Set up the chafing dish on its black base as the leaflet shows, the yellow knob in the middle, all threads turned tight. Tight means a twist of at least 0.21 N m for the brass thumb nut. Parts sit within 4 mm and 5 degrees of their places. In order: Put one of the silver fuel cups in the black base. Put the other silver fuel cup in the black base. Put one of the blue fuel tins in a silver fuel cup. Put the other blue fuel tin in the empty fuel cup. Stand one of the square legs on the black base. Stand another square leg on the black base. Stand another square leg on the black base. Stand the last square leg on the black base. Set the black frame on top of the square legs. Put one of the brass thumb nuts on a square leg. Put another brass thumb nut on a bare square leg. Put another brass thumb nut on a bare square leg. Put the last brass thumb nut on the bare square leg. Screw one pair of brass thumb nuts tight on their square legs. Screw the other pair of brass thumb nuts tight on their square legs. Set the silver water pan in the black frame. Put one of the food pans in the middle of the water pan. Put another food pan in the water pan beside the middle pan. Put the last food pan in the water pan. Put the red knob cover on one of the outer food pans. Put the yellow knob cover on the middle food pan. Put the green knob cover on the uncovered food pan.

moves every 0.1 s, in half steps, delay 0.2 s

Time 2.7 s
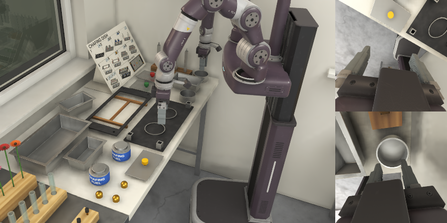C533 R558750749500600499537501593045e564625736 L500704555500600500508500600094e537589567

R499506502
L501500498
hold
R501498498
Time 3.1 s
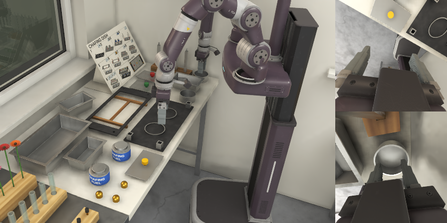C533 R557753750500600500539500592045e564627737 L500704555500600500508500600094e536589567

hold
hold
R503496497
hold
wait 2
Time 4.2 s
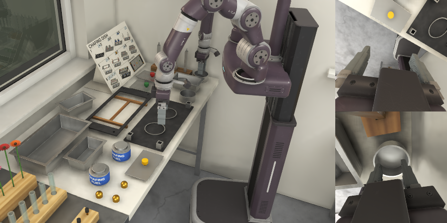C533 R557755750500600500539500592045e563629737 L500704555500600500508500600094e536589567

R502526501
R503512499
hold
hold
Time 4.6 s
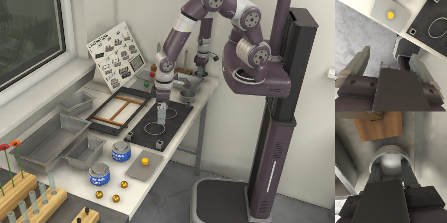C533 R557763750500600500539500592045e563637738 L500704555500600500508500600094e536589567

hold
R501498498501500498517
hold
R503498499
hold
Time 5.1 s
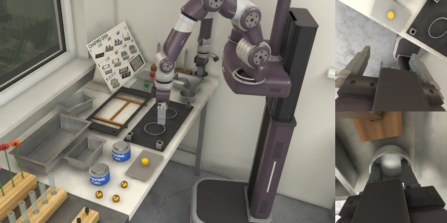C533 R557763750500600500539500592057e563637738 L500704555500600500508500600094e536589567

R503492499500502500504
R503482499
R501460498
R499434497
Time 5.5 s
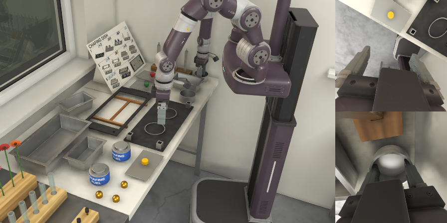C533 R557762750501600500540500592060e563636738 L500704555500600500508500600094e536589567

R492418482
R483414459
R469422430
R455440404
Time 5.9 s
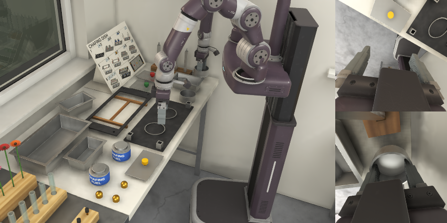C533 R556749748500600500540499592060e562621733 L500704555500600500508500600094e536589567

R447460388
R445478381
R446492377e446490405 Le498500499
R446500377500498500500e451500398
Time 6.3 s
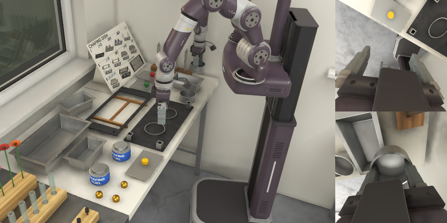C533 R545738729500600500540500592060e552611717 L500704555500600500508500600094e536589567

R446506379e457510394 Le500502500
R443512380e464516392 Le498500499
R442516382e469522392 Le494500498
R442520382e472526395 Le494500498
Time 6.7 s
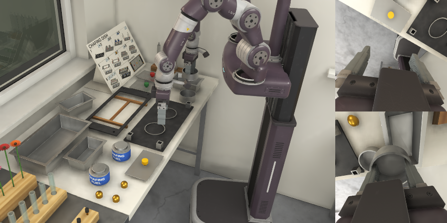C533 R535738707500600500539500592060e543612702 L500704555500600500508500600094e537589567

R442524382e475530398 Le494500498
R443528380
R445530381
R446534383
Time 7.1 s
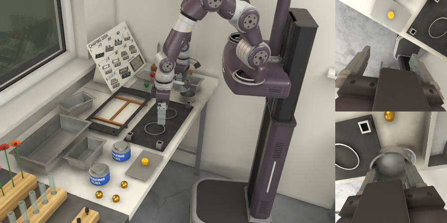C533 R521744680501600501539499592060e535619676 L500704555500600500508500600094e536588566

R451536393
R460534410499500502500
R469530435
R481524459
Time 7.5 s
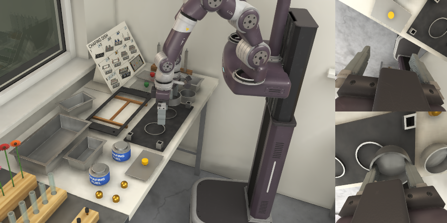C533 R509751657501600501539499592060e531629660 L500704554500600500508500600094e536588566

R493516480
hold
hold
hold
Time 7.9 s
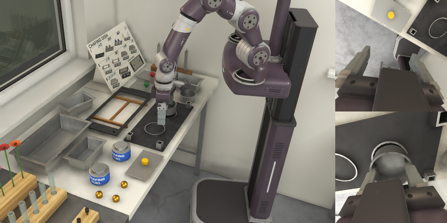C533 R506755650501600501539499592060e530633657 L500705554500600500508500600094e536588566

hold
hold
R501498503
hold
hold
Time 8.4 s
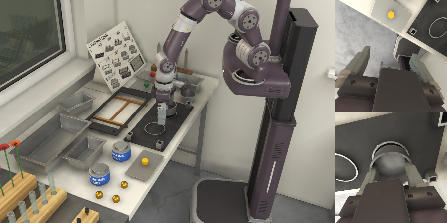C533 R505756650500600500539500592060e530633657 L500705554500600500508500600094e536588566

hold
R502502501
R500510500
R501516498
R502518501
R502516501
